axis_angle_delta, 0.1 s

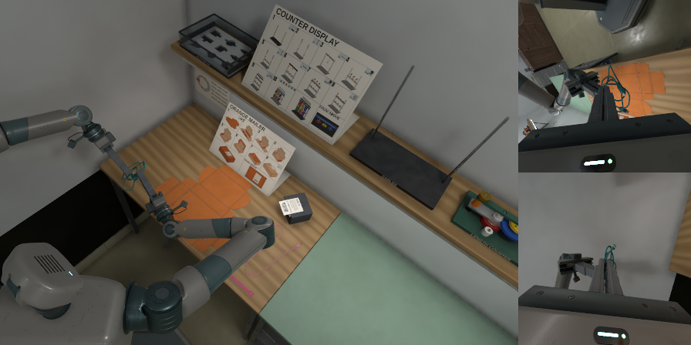R 611 -55 1142, 78 58 24, 19 14 -97, 5. L 607 -10 1168, -36 -55 -76, 65 44 -62, 1. Base. Camera -154 -392 2308, 57 -10 -82, -1 -99 11

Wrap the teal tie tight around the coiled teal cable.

right position: 0.0 0.0 0.0; rotation: 0.86 -0.40 0.30 0.1; gripper: 0.0
left position: 0.6 -0.3 0.0; rotation: 0.96 0.01 -0.28 7.0; gripper: 0.0
base: 0.0 0.0 0.0
